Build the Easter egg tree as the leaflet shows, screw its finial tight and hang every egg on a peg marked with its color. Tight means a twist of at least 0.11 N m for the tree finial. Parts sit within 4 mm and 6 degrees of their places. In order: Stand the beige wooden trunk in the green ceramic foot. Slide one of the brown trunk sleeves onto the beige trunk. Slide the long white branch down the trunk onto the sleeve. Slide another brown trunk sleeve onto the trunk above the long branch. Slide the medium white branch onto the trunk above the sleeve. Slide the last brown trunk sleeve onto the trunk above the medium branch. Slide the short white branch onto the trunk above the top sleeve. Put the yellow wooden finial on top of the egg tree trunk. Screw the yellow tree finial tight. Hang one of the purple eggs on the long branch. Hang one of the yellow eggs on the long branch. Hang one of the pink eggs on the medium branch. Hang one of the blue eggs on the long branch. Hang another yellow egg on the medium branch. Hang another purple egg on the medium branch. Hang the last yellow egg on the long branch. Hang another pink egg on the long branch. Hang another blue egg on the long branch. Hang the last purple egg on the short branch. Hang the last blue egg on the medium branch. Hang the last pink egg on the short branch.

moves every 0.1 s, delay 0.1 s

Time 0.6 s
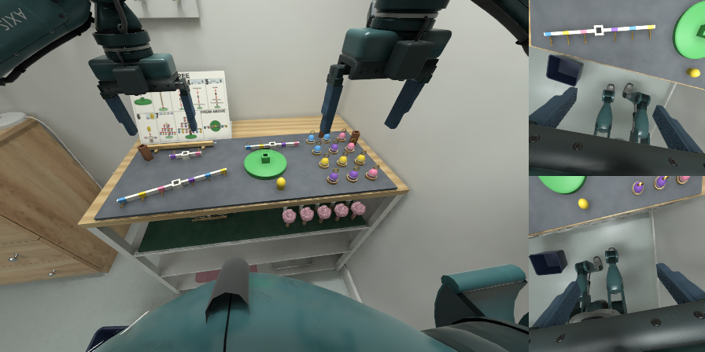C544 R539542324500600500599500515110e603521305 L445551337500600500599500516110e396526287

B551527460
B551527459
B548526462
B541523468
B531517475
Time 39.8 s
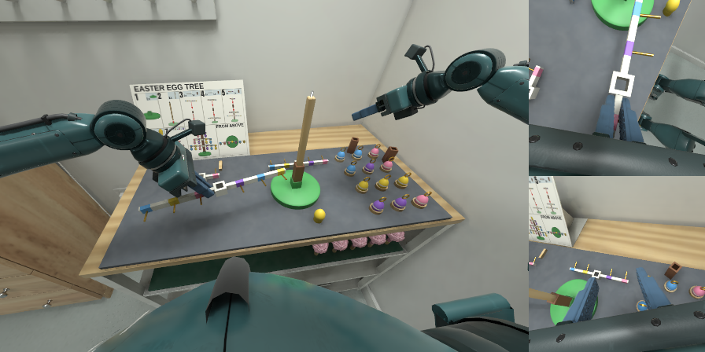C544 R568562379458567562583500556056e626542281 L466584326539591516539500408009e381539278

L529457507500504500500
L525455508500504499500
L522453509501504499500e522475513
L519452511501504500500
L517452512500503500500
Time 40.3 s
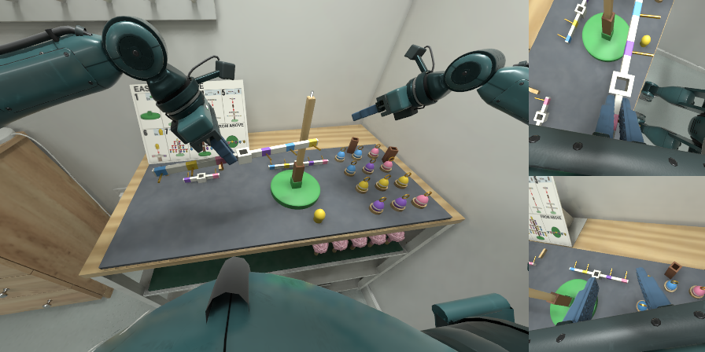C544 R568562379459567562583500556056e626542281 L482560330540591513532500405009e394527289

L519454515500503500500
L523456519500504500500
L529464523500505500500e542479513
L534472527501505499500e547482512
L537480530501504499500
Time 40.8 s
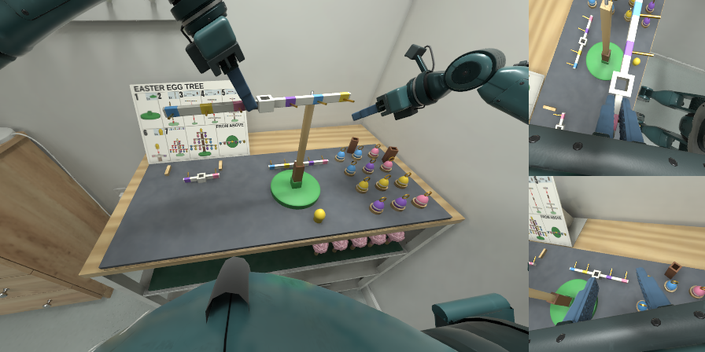C544 R568561379459567562583500556056e626542281 L494536339541591509524499403009e413515297

L539486532501504500500
L537492529501504500500
L533497525501503500500
L525505517
L517511510501500499500
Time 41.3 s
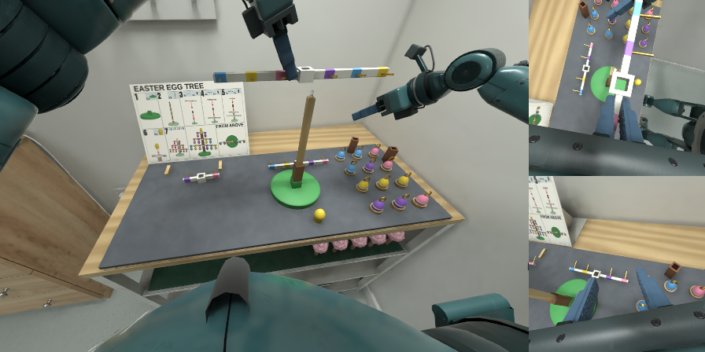C544 R568561379459567562583500556056e626542281 L513529355541591506516499401009e444510301

L508509505501500499500
hold
hold
hold
hold
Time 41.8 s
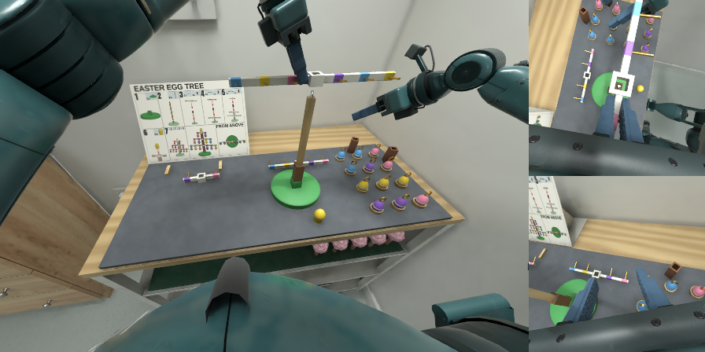C544 R568561379458567562583500556056e626542281 L518532357542591507516500401009e449512301

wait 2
L500501500
L500503500
L500505500
L499506500
L499506500
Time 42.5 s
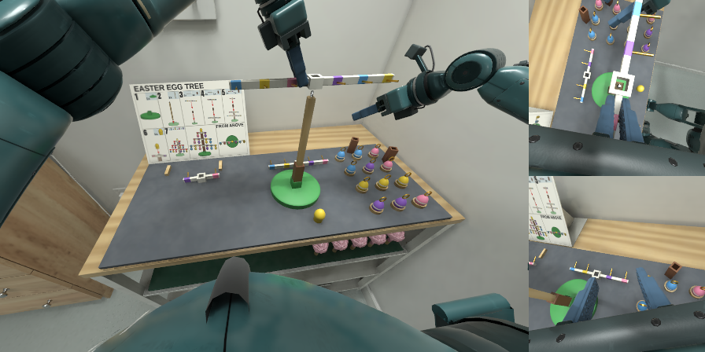C544 R568561379458567562583500556056e626542281 L518534357542590507516500401009e448513302

L500506500
L501505499
L500505499
L499506500
L500506501e498500500
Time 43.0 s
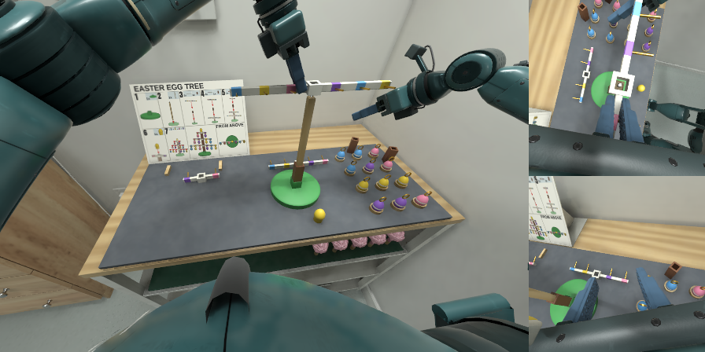C544 R568561379458567562583500556056e626542281 L518537357542590507516500401009e446515303

L500506500
L500505499
L500506500
L500506500
L500504500
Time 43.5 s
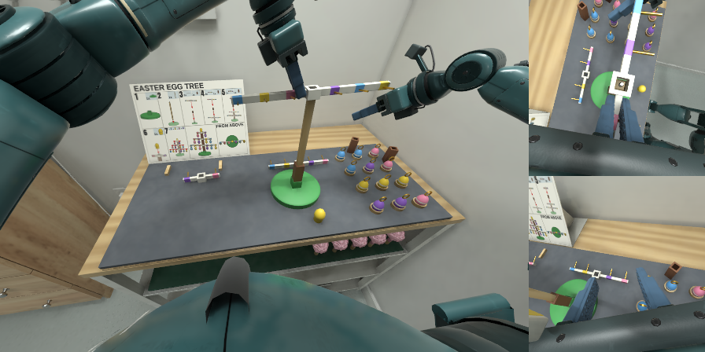C544 R568561379458567562583500556056e626542281 L518540357543590507516500401009e445515303

L499502500500500502500
hold
L500500499
L500502499
L500512500
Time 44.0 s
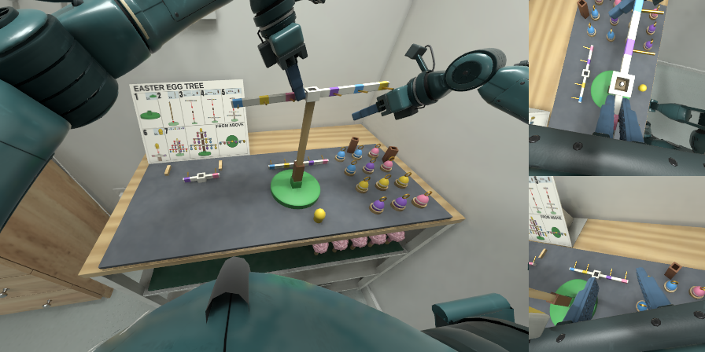C544 R568561379458567562583500556056e626542281 L518541357542591507516500401009e445516303

L500525500
L500538500
L501552500e487523506
L502560501498501501500e488528506
L503561501e492530505
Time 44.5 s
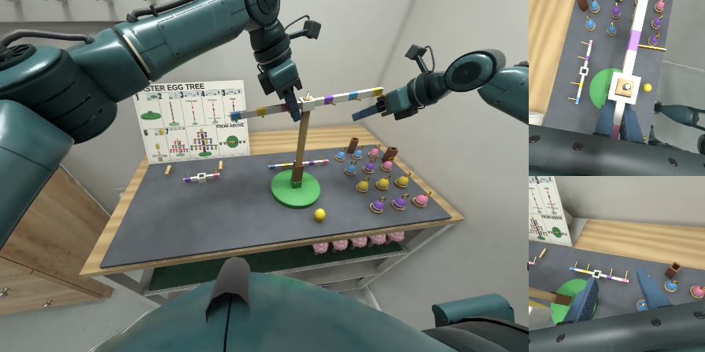C544 R568561379458566562583500556056e626542281 L517555357543590508516501401009e439522306

L502565500e494531504
L504569500e494534504
L507572502e490539504
R500503504 L500502505499500499500
hold
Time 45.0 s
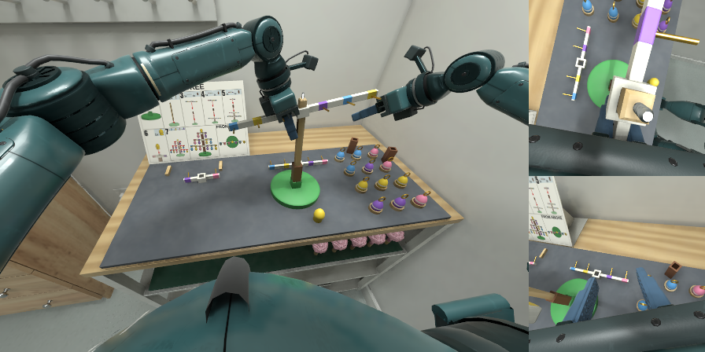C544 R568561379458567562583500556056e626542281 L517565357537593507517501401010e439527307

hold
hold
hold
hold
L500501501
L500500501
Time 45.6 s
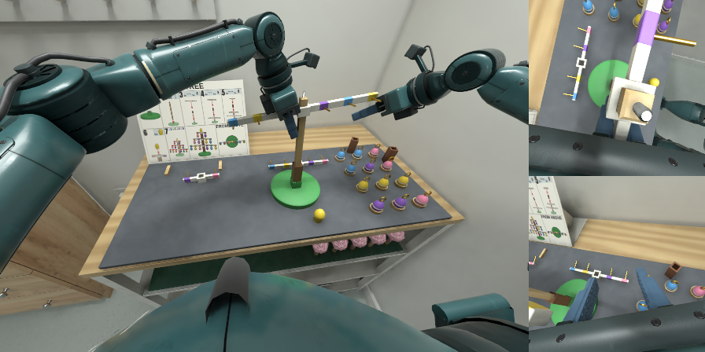C544 R568561379458567562583500556056e626542281 L517565357536593507517501401009e440527306

R503501500
R513502499
R522501498 L500500501
R521497500
R512490504500499500500
R501480510
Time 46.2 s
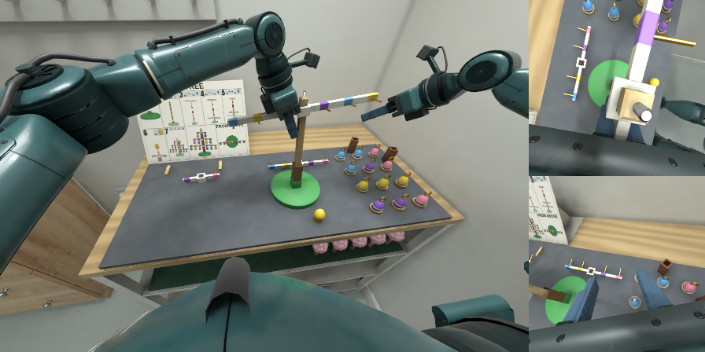C544 R575561378458567562583500556056e627542278 L517565357536593507517500401009e440527306

R492470516500499499500
R486462520500498499500
R483457522500498499500
R480457521499497498500e476481535
R476458519499495498500
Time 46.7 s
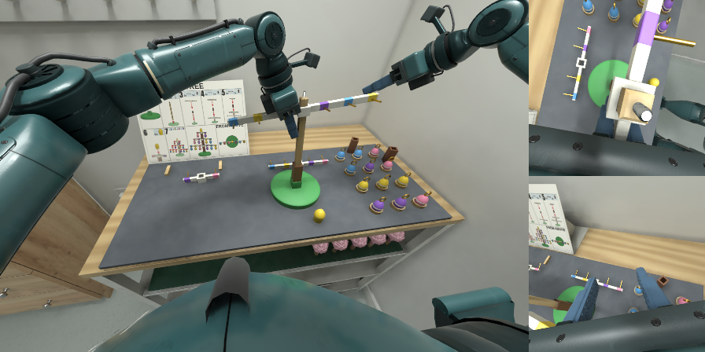C544 R571545387457567560581499559056e620539291 L517565357536593507517500401009e440527306

R472466512499492497500
R469476504499490496500
R468487496499488495500
R467496489499486495478
R468504484498484495500
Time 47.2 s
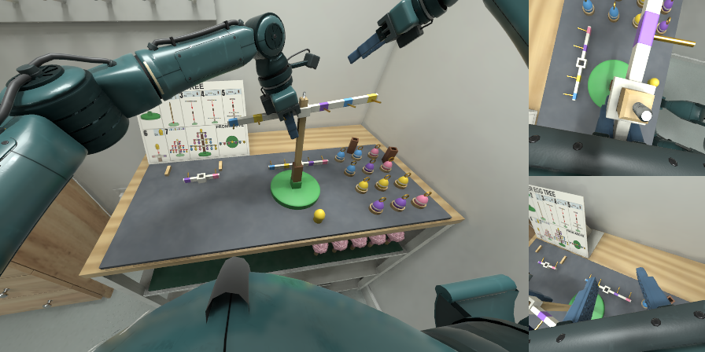C544 R556529391452572551570496571056e606529305 L517565357536593507517500401009e440527306

R470509480498483494500
R473510478498483493500
R478509478497483494500e495497503
R482508479497482494500
R486507480497482494500
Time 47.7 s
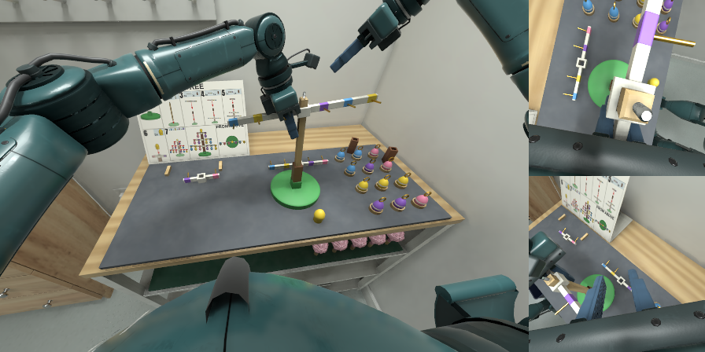C544 R541533381447579532544493590034e602529309 L517565357536593507517500401009e440527306

R488506480497483494500
R489506479497483494500
R492506479498483494500
R494505480498483494500
R495504480497483493500
